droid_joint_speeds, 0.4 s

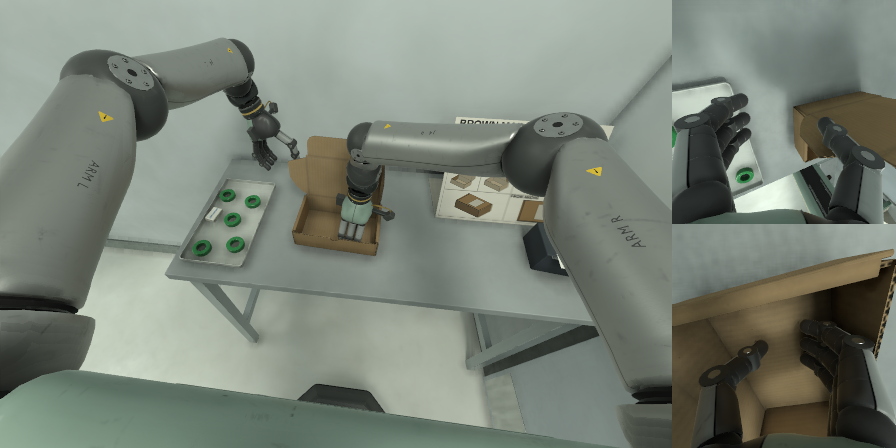R joints 94 3 -114 70 -66 12 -9, 585 11 21, 2 5 -100, -98 21 -1, 36, tips 0 -28 145, 23 26 146, 0 26 147, -23 26 147. L joints 104 15 -142 38 -50 62 -151, 731 238 147, -1 -34 -94, -21 -92 33, 79, tips 0 49 145, 23 -48 147, 0 -48 147, -23 -48 147. Torso joints 700. Base. Camera 131 9 620, 62 7 -78, 12 -99 0

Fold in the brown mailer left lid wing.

[-0.03, -0.02, -0.02, -0.06, 0.02, 0.00, -0.03, 0.71, 0.000, 0.000, 0.000, 0.000, 0.000, 0.000, 0.000, 0.000, 0.000, 0.000, 0.000, 0.000, -0.03, -0.06, -0.03, -0.04, 0.02, 0.05, 0.03, 0.37, 0.000, 0.000, 0.000, 0.000, 0.000, 0.000, 0.000, 0.000, 0.000, 0.000, 0.000, 0.000, -0.002, 0.000, 0.000, 0.000]
